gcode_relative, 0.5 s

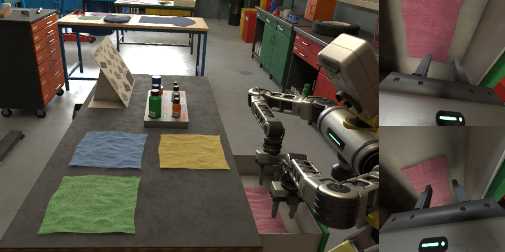R 274 -77 735, 1 31 -95, -100 2 -1, 50. L 276 95 731, 1 -1 -100, -100 2 -1, 50. Base. Camera 685 892 1474, -8 -89 -46, -100 6 6

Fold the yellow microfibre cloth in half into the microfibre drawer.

T1 G91 G1 X7.8 Y-5.4 Z69.2
T2 G91 G1 X7.7 Y-4.9 Z69.3
